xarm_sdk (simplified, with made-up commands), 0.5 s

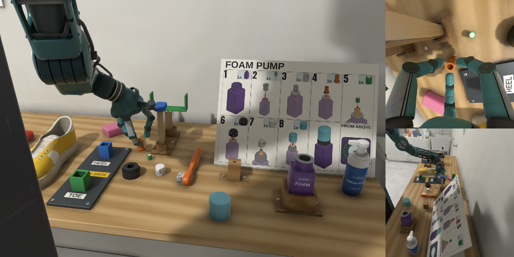R 539 83 43, 18 -19 -97, -67 70 -26, 29, tips 0 -22 153, 20 11 153, -20 11 153. Base. Camera -249 -270 482, 88 21 -44, 23 -97 -1
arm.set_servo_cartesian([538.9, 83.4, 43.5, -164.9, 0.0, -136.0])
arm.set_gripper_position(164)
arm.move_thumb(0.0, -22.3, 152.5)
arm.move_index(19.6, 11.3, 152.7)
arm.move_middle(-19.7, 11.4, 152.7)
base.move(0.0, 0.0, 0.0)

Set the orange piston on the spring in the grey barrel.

arm.set_servo_cartesian([539.1, 83.1, 34.9, -164.8, 0.1, -136.0])
arm.set_gripper_position(85)
arm.move_thumb(0.0, -17.5, 152.5)
arm.move_index(14.0, 8.2, 152.5)
arm.move_middle(-14.8, 8.3, 152.4)
base.move(0.1, 0.0, 0.0)
